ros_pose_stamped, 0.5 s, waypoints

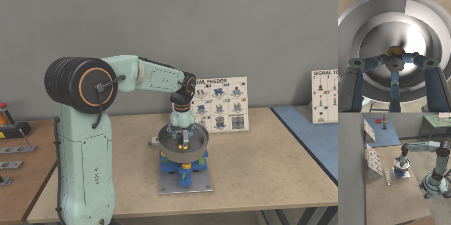R 327 -241 192, 1 -1 -100, -39 -92 0, 32, tips 0 -23 145, 22 13 146, -20 13 146. Base. Camera -281 -195 718, 84 0 -54, -3 -100 -5
pose: {position: {x: 0.3273, y: -0.2408, z: 0.1923}, orientation: {x: 0.980, y: -0.200, z: 0.008, w: 0.002}}
gripper: {position: 0.0317}
thumb: {thumb_x: 0.0000, thumb_y: -0.0228, thumb_z: 0.1450}
index: {index_x: 0.0216, index_y: 0.0126, index_z: 0.1457}
middle: {middle_x: -0.0201, middle_y: 0.0127, middle_z: 0.1456}
base: {forward: 0.0000, left: 0.0000, turn_left: 0.000}

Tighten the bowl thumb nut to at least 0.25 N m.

pose: {position: {x: 0.3291, y: -0.2417, z: 0.1931}, orientation: {x: 0.732, y: -0.681, z: 0.003, w: 0.002}}
gripper: {position: 0.0175}
thumb: {thumb_x: 0.0000, thumb_y: 0.0058, thumb_z: 0.1284}
index: {index_x: -0.0161, index_y: -0.0088, index_z: 0.1169}
middle: {middle_x: 0.0159, middle_y: -0.0093, middle_z: 0.1177}
base: {forward: 0.0002, left: 0.0001, turn_left: -0.001}
